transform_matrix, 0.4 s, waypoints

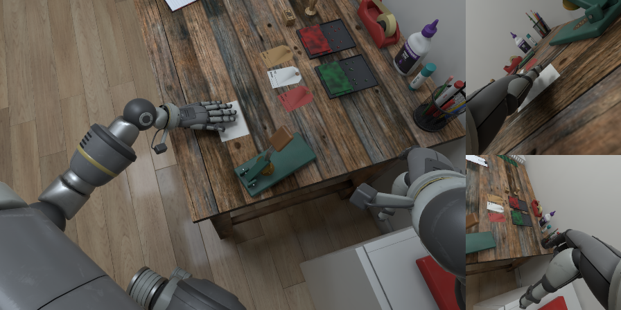R 532 -181 1074, 0 0 -100, 100 0 0, 61, tips 13 -11 103, 13 89 104, 5 37 62, -9 34 56, -18 33 50. L 613 209 745, 19 -18 -97, -68 68 -26, 23, tips 47 -87 62, 22 -118 84, 3 -127 89, -15 -122 82, -33 -101 74. Camera 317 -46 1516, 32 19 -93, 46 -89 -3
right matrix: -0.001 1.000 -0.001 0.532 1.000 0.001 0.001 -0.181 0.001 -0.001 -1.000 1.074; gripper: 0.061; thumb: 0.013 -0.011 0.103; index: 0.013 0.089 0.104; middle: 0.005 0.037 0.062; ring: -0.009 0.034 0.056; little: -0.018 0.033 0.050
left matrix: -0.704 -0.685 0.186 0.613 -0.710 0.680 -0.183 0.209 -0.001 -0.261 -0.965 0.745; gripper: 0.023; thumb: 0.047 -0.087 0.062; index: 0.022 -0.118 0.084; middle: 0.003 -0.127 0.089; ring: -0.015 -0.122 0.082; little: -0.033 -0.101 0.074

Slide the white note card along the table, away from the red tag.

right thumb: 0.013 -0.010 0.103; index: 0.014 0.089 0.104; middle: 0.005 0.036 0.063
left matrix: -0.705 -0.685 0.185 0.612 -0.709 0.680 -0.183 0.208 -0.001 -0.261 -0.965 0.731; thumb: 0.046 -0.088 0.063; index: 0.023 -0.120 0.082; middle: 0.003 -0.129 0.086; little: -0.033 -0.102 0.072
